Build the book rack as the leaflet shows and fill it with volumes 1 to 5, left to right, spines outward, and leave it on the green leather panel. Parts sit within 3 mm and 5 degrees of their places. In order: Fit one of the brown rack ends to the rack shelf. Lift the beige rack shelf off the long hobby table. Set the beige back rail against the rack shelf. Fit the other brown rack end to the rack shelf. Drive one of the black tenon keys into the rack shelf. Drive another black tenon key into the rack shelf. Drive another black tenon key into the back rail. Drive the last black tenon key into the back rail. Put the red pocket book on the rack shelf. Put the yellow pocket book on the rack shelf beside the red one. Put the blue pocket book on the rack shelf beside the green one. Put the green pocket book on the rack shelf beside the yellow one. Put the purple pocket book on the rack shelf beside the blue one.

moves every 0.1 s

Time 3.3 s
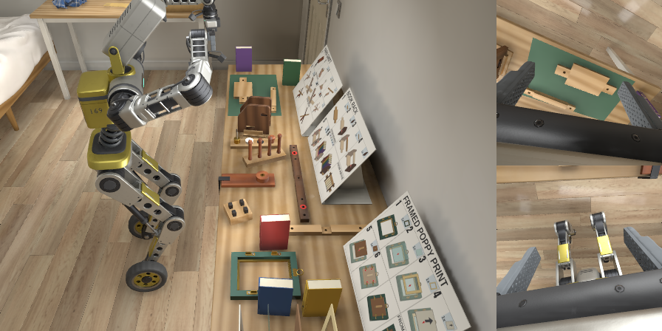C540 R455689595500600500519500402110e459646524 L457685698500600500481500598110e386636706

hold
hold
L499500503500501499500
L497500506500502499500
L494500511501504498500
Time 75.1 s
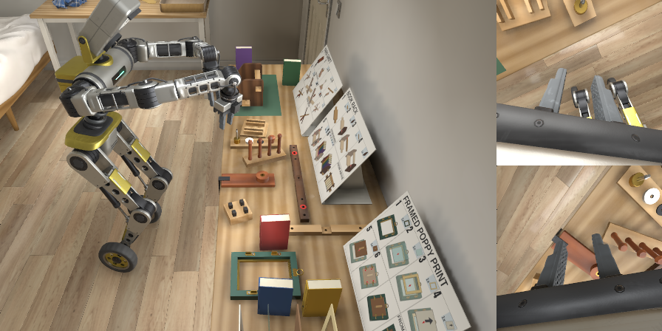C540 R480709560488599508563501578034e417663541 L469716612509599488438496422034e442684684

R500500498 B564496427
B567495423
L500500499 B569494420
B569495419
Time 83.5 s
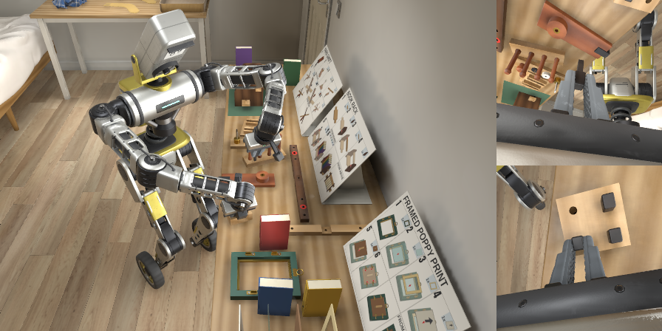C540 R488751488483588544594501535013e427687474 L507706517483588544407500465013e522657564

R500480500 L508500510500489500500
R501472500500501500500 L513500517500482500500
R501470502500503500500 L517499521500476500500
R505466507500511500500 L520499523500472500500e516500538
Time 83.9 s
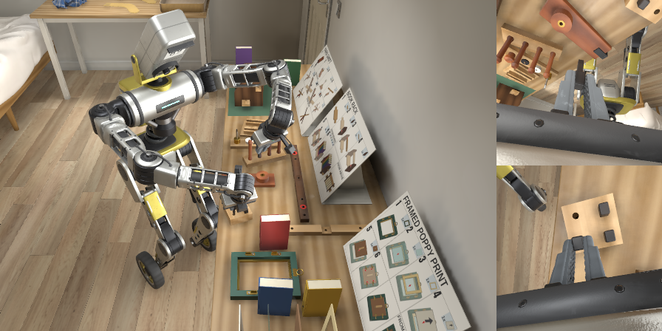C540 R488740488485589544594500533013e425682472 L512706523473588538418500443013e527658574

R509463513500520500500e489479491 L521500524500471500500e514499541
R514459517501528500500e487475491 L520500524500472500500
R516457519501532500500 L519500521500474500500
R516457519501532500500 L515500516501480500500
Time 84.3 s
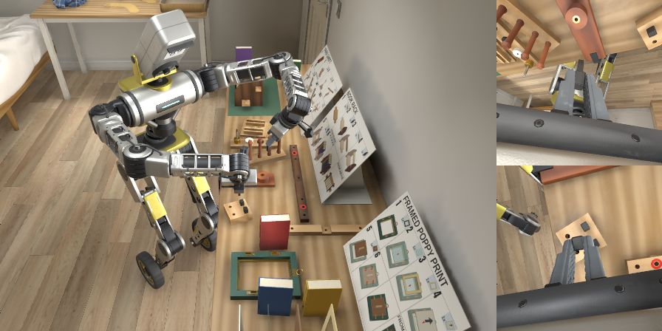C540 R493724494502589546600500496013e420673468 L520706533460588524448500415013e533658591

R515460518501531500500 L510499511501487500500
R511469514501525500500 L505499506500494499500
R508479509500517500500 L502500502
R504489504500509500500 L500500500500500500500
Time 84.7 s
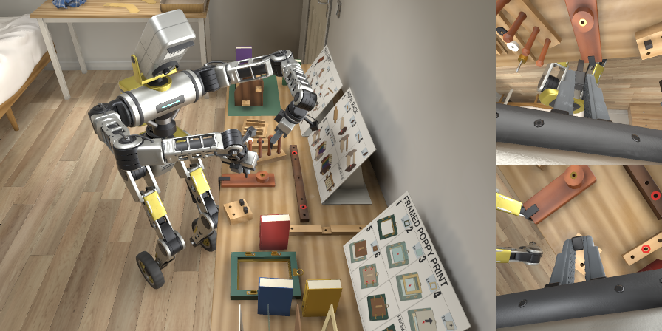C540 R498710500518588543592500461013e417665467 L523705536458589519459500409013e533659596

L500500499
R500500500
hold
B499500501
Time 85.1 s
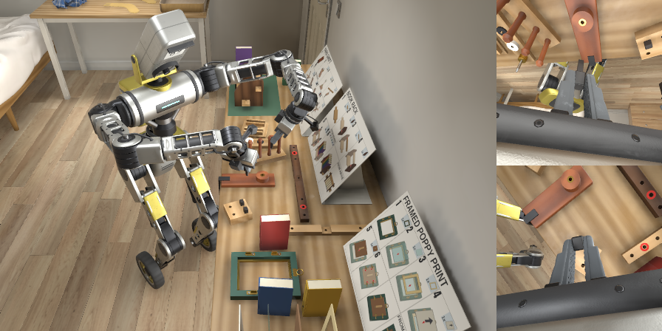C540 R499709501519588543591500459013e417664467 L523705536457588519459500409013e533659596

B494500507
B485500519
L500500502 B474499533
R500499502 L500500503499499500500 B464498546
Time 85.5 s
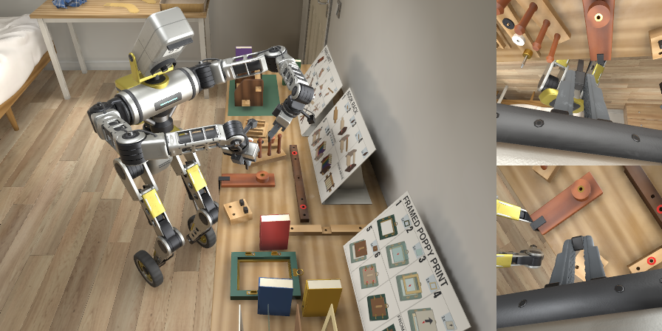C540 R498709512516588544594500465013e418664472 L521706549456588517465500406013e528659606

R500499502 B455498556
B448497565
B443497572
L499499501 B441496576
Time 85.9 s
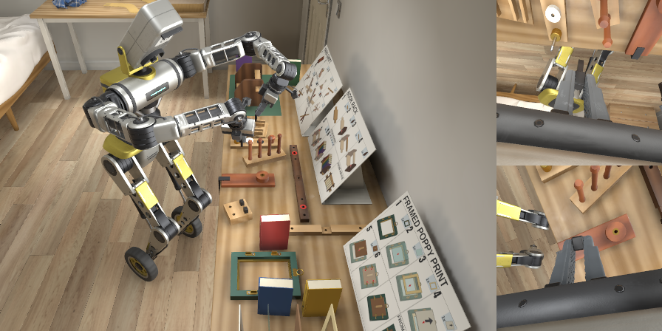C540 R493709546507588546599500484013e422664490 L507706587454588507485500401013e505659643

R500500501 B440496576
Re500496501 B441495575
L500499499501500500500 B444496571
B449497565
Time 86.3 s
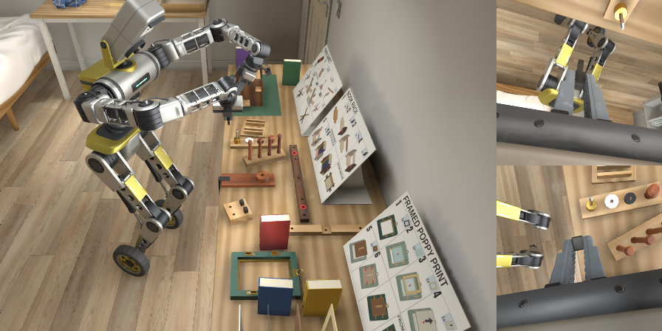C540 R479709582497588547600500506013e422663511 L484705624453588497507500400013e469659679

B456498556
R501500498 B465498545
B475499532
L501501498 B486499519
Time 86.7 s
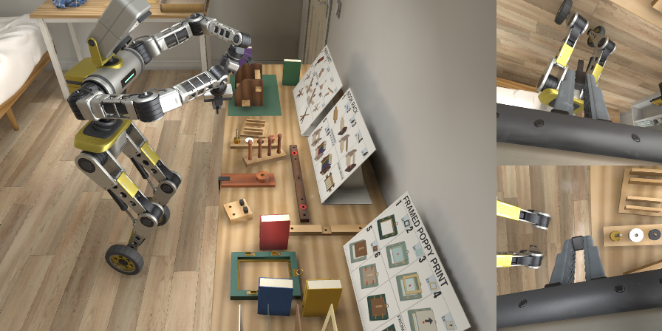C540 R468709599492588546598500518013e420663524 L468705642454588491519500402013e443659696

R501501498 B497500509
L501501498 B506500510
B515501521
L501500501 B523501537
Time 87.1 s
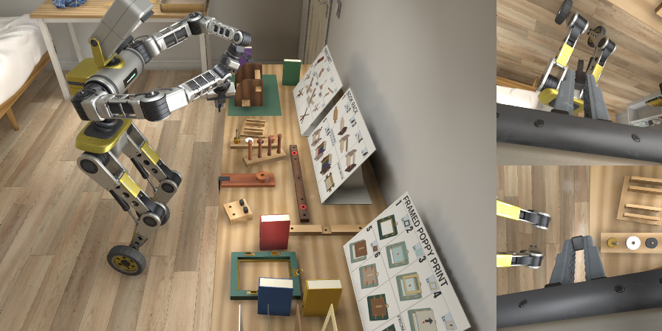C540 R472709603489588546597500523013e425663526 L470705646455588489524501403013e441659699

B530501550
R501501502 B535502560
R500500501 B540503567
L500500501 B544503573
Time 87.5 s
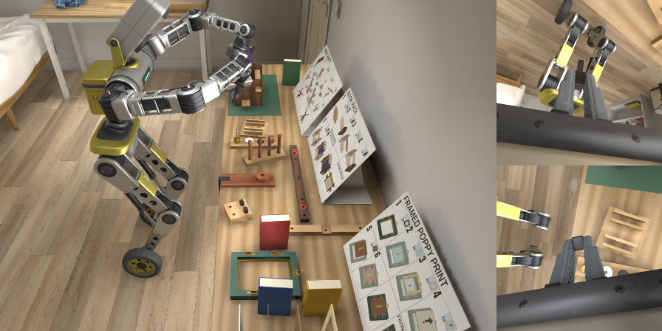C540 R484709620482588544593500538013e452663537 L476705662457588482539500408013e439659711

R500500501 L500501501 B546503576
B545503576
B544503574
B541503569
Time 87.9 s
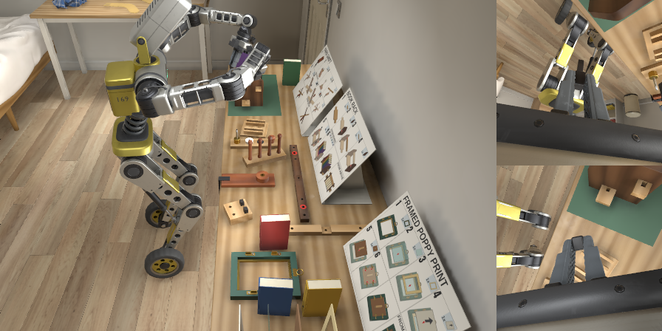C540 R500709650472588538580500560013e485663559 L481706688463588472560500420013e434659725

B536502561
B530502550
B523501539
R500500499 L500499499 B515501526
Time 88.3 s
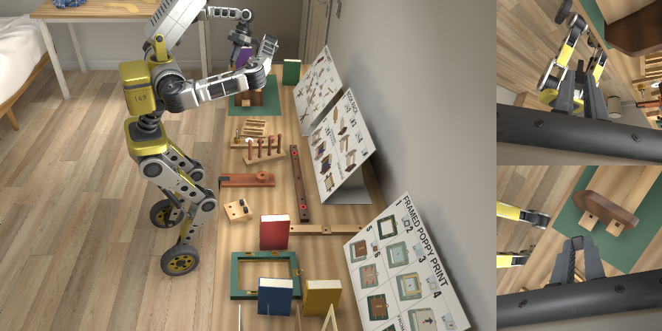C540 R504709667467588534572500569013e505663578 L481706703466588467570500429013e429659734

B507500512
R500499498 L500499498
hold
hold
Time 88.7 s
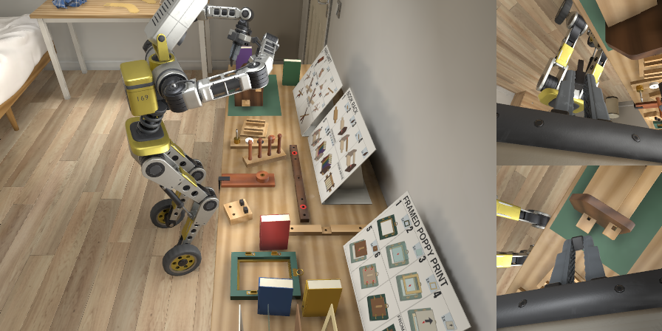C540 R505709669467588533571500571013e508663580 L481705704467588467572500430013e428659735

hold
R498507503500505500500 L493500506500497500500
R496515505500511500500 L485500512500494500500
R494524509500518500500 L479499523500490500500
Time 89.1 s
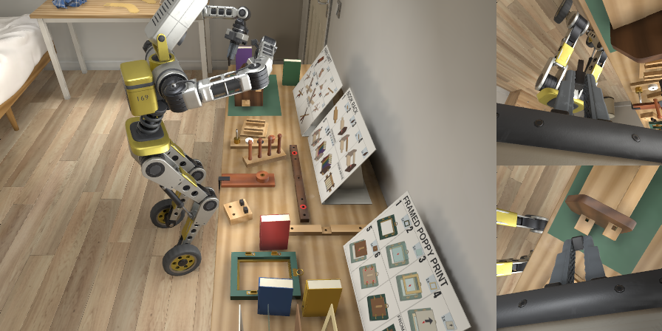C540 R504713671471588537578500563013e508664580 L477706708469588465576500434013e424660737

R493530512500524500500 L479499533500487500500
R491535514500528500500e499498501 L488500542500485500500e474504509
R490537514501529500500e498495507 L500501546500484500500
R491536513501528500500e496493513 L513505546500483500500
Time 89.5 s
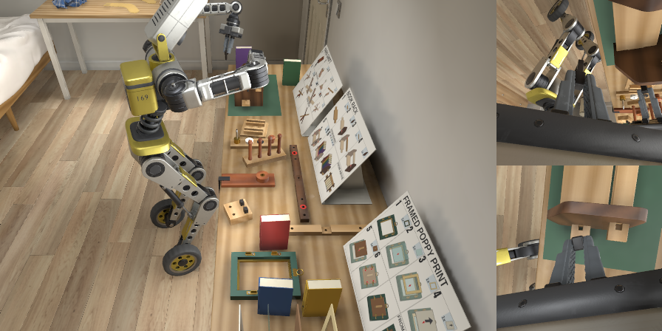C540 R501726676485588545595500532013e508664580 L473705723477588459587500451013e414662741

R493533511501526501500e494491518 L522512542501483500500
R494525508500520501500e493490518 L527524531501483500500
R496516505500514501500 L529534520501483500500
R498508503500507500500 L528542509501484500500
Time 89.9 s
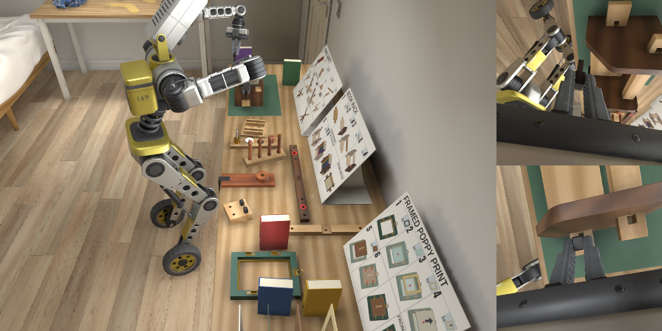C540 R498738680499588548600501502013e505660587 L485716738489588455597501477013e421666739

R500503501 L528545503501485499500
L526544500501486499500
L523540499500487500500e517517494
L518531499500490500500e514512494
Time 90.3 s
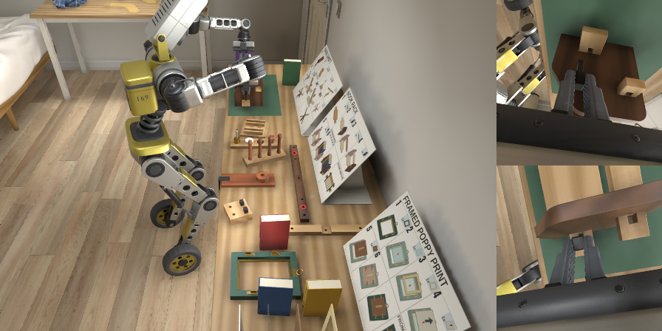C540 R498738680499588548600500501013e505660588 L495734738498588453600501496013e429674737

L512522500500493499500
L506511500
hold
L501500499501500500500
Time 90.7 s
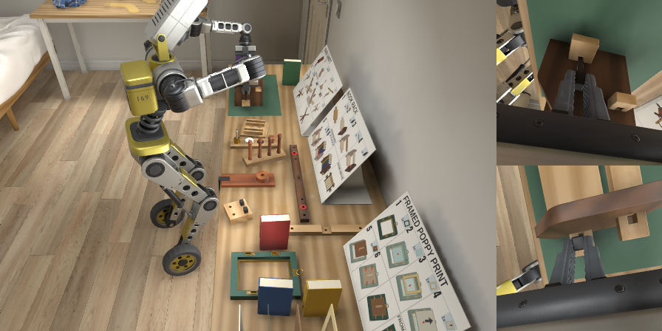C540 R498738680499588548600500501013e505660588 L497738738501589454600500501013e431676736

hold
hold
hold
R500502502 L500501499
R500503503499501500500 L500502497499500500500
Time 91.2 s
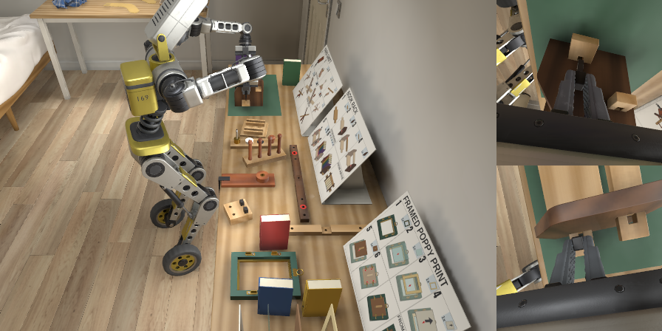C540 R498738680499588548600500501013e505660588 L497738737501589454600500501013e431676736

R499504503 L500503496
R500504503 L500503496499500501500
R500504503 L500503495
R500505502 L500503495
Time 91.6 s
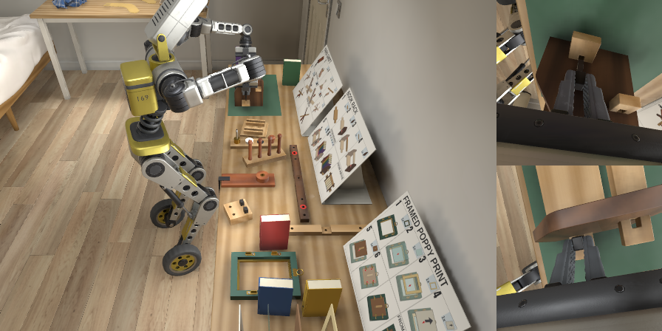C540 R498740681500588547600500500013e505661590 L497740736500588453600501501013e431677736

R500505501499500500500 L499504497500501500500
R500505501 L500505499
R500505501 L501505499
R500506500 L500505499
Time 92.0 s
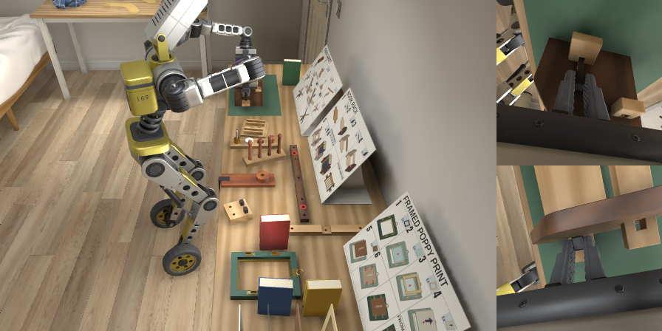C540 R498742682500589546600500500013e505663591 L497741735499588453600501500013e431678736

R500506500 L499505499
R500506500 L499506500
R500505500 L500506500
R500505500 L500506501
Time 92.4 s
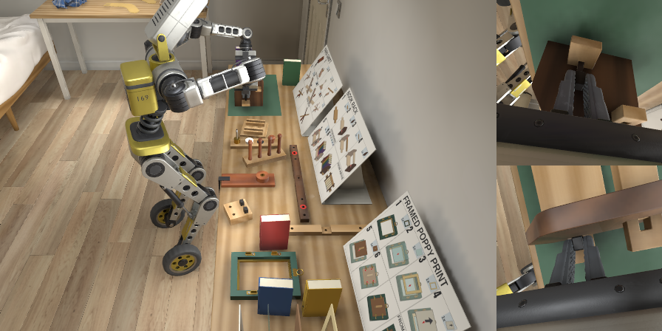C540 R498745682500589546600500500013e505664592 L497744734499588453600501500013e431679736

R500506500 L500505500
R500507500 L500505500
R500506500 L500506501
R500505500 L500506501
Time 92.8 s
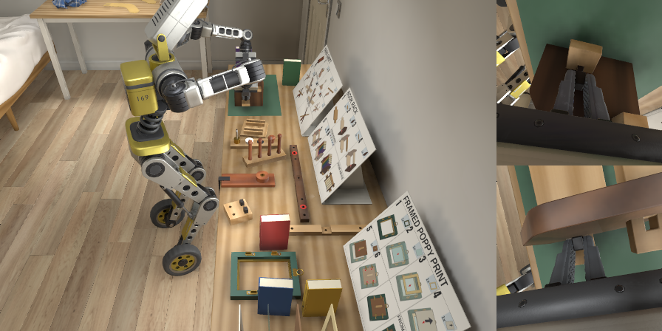C540 R498747682500589546600500500013e505666592 L497746734499588453600501500013e432680736

R500506500 L500506501
R500506499 L500506501
L500505501
L500505501
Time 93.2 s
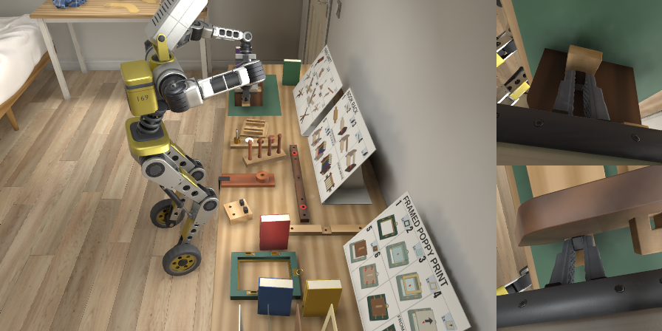C540 R498749682500588547600500500013e505667593 L497748734499588453600501500013e432681736

hold
L500502501
hold
hold
L500500500500500500500
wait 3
R500501500500500500517 L500500500500500500517
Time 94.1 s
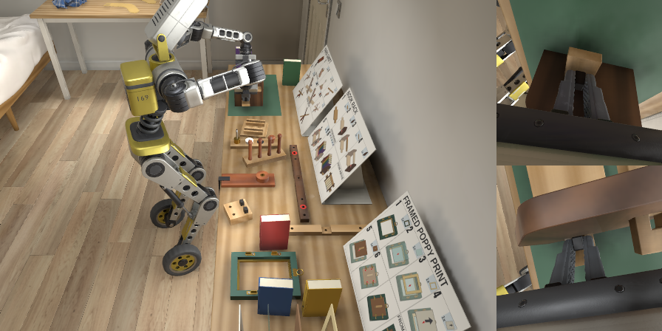C540 R498749682500588547600500500013e505667593 L497749734499588452600501500013e432682736

hold
R500500500
hold
R500496499 L500496501
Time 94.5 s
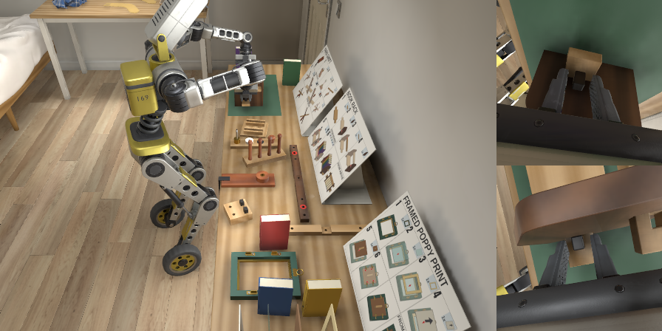C540 R498749682500588547600500500030e505667593 L497749734499588452600501500030e432682736

R500489497 L500488504
R500480494500499500500 L500477507501501500504
R500473490500497500500 L500468507501503499500
R502467487499492499504 L500459506502507498500
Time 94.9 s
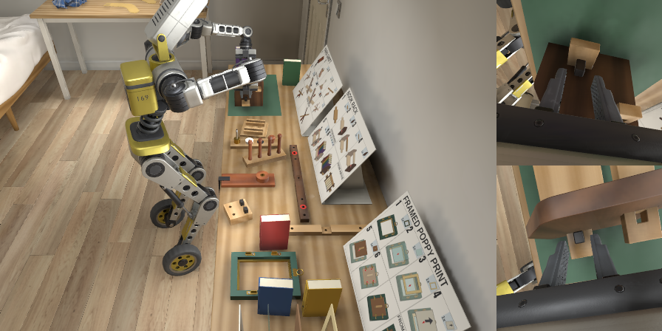C540 R498743680499589547600500501030e506663588 L497742736499588453600500499034e432678736

R505462483498484498500 L499450504503512497500e503475499
R513461481497477497500 L500443499504517497500
R529467483497473497500 L501440492505520496500
R542475487497471497500 L504447481506522495500
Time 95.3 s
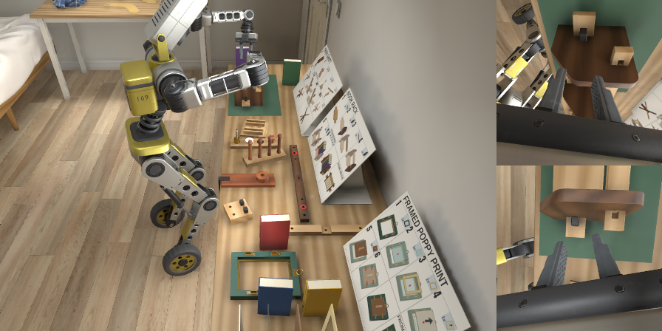C540 R504726672489590542595497531034e508662579 L497717736494591459597496475034e433667735

R549480489497471496500e501511506 L506461465506523495500e503476493
R549483490497473496500e498507515 L508476452505523495500e505480492
R545484491498475496500e496504522 L509489448504520496500
R539488492498479497500 L509497453504515497500
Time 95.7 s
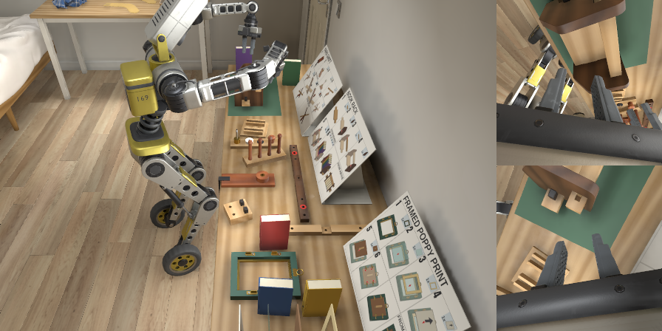C540 R524718667479592532575495566034e507666584 L500705718489595470583492445034e435659731

R529491494499484498500 L507501464503511498500
R518494496499490498500 L504501477501507498500
R509497499 L502501490
hold
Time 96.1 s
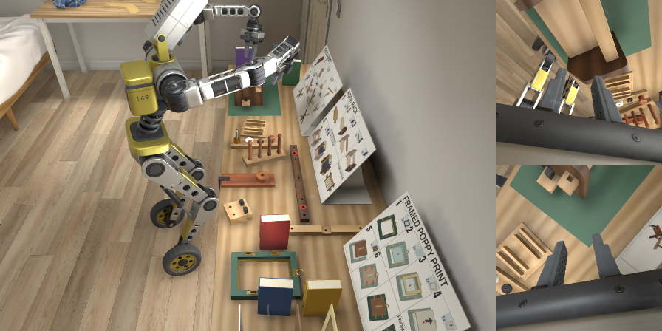C540 R533715666476593527563494577034e505667591 L502706708488596474576492436034e437658729

L500500500
hold
hold
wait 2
R501500500
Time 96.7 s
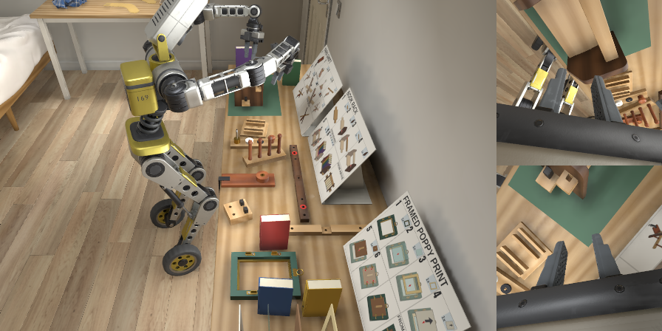C540 R533715666476593527564494577034e505667591 L502706708488596474577492436034e437658729

hold
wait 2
B500500499
B500500494
B500500486
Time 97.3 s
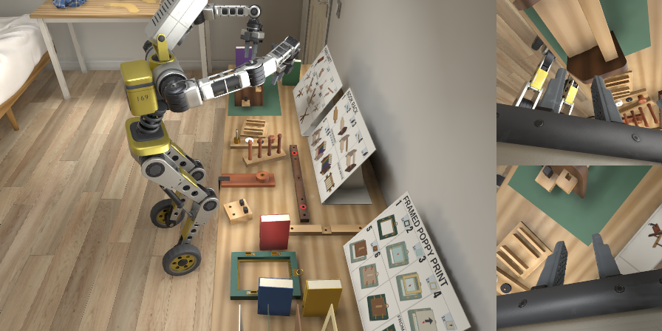C540 R533715665477593527564494576034e505667591 L503706707488596474576492436034e438658729

B500500477
L501500499 B499500469
R500500499 B499500462
B499500454
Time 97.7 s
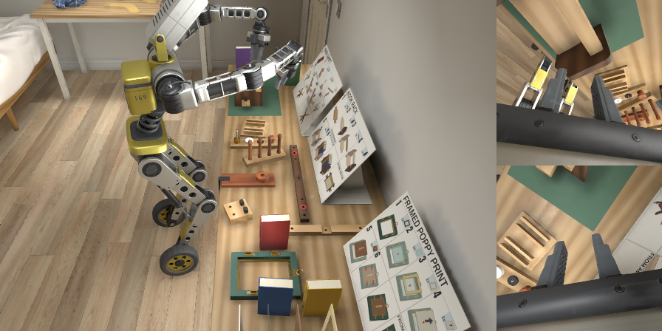C540 R537715654479593529570494571034e503667582 L510706698486596475570492430034e448658726

L500500499 B499500447
R501500499 L501500499500501500500 B499500440
B499500435
B499500430
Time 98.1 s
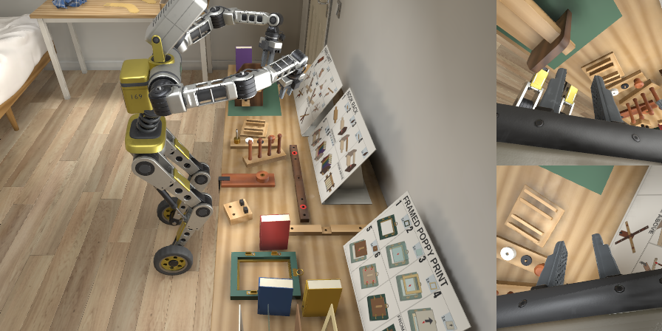C540 R541715633484593532580494559034e495667565 L521706681482596477559492419034e466658716

B498500425
B498500421
B498500419
L500500499 B499500417
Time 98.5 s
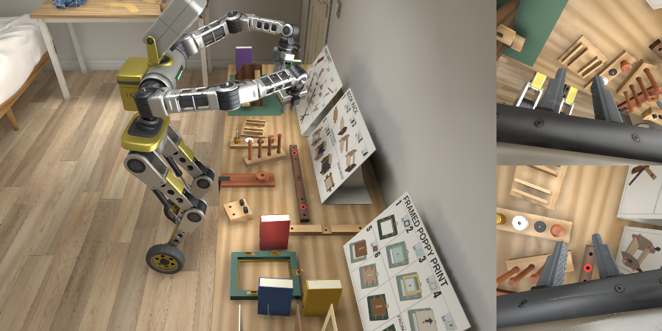C540 R541715602491593535591494540034e481667546 L533706653477596482539492408034e487658699

R500500500 B499500416
B499501415
B498500416
B498500418
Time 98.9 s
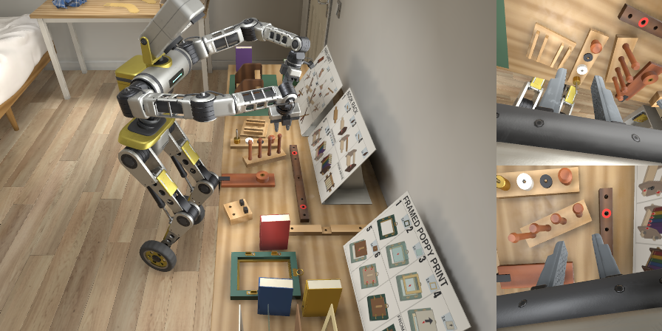C540 R532715564501593536599494513034e461667529 L538706615473596489512492401034e505658676

B498500420
B499500423
L500500501 B499500427
B499500431
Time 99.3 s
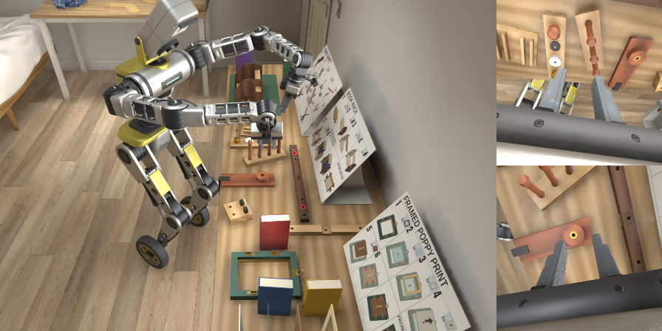C540 R519715539508593535600494493034e439667518 L535706588471596495492492401034e516658651

B499500436
B499500443
B499500450
R500500501 B499500457
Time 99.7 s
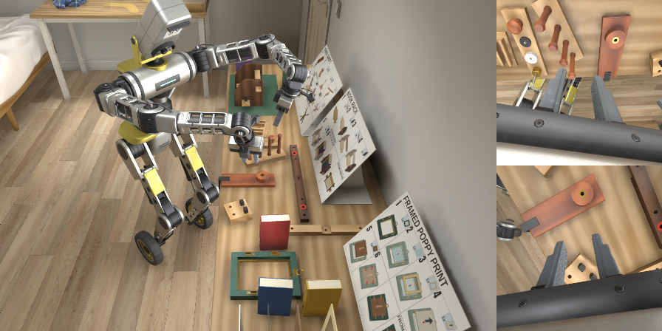C540 R501715518515593533596494473034e422667513 L527706563471596500472492404034e520658631

L500500501 B499500464
L501500501 B499500472
R501500501 B500500480
B500500489
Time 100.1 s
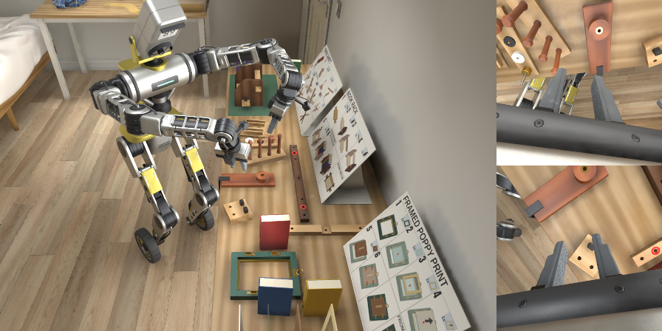C540 R492715510518593531593494465034e413667512 L521706552471596503464492407034e521658621

L501500501500499500500 B502500493
B508500484
L500500500500500500500 B517500467
R500501497 L499501497 B524499451
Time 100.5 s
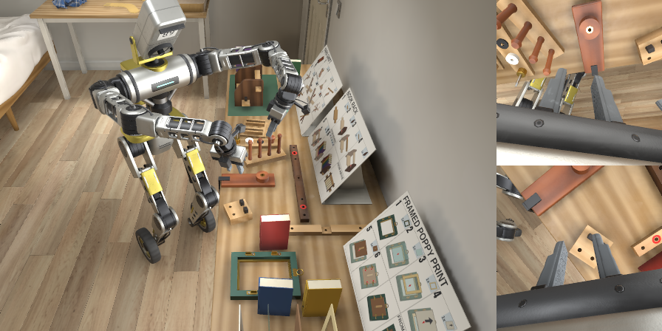C540 R489715506519594530592494461034e409667509 L521705547471596503461492408034e523658612

B527499446
R499500499 B524499453
B516499468
hold
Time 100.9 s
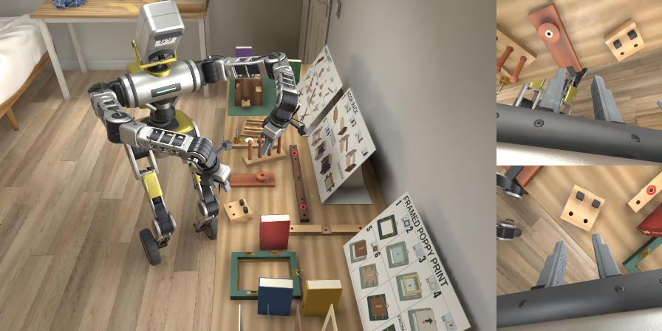C540 R478716483523593527585494448034e401667501 L515706520472596508447492415034e527658587

R501499503 L500499502
hold
L501500501
hold
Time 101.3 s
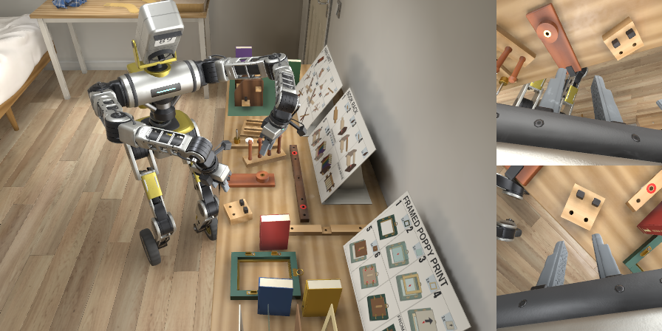C540 R478715484523593527585494448034e401667501 L515706520472596508447492415034e527658588

hold
L500500500
hold
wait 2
R491500495 L497506495499503499500
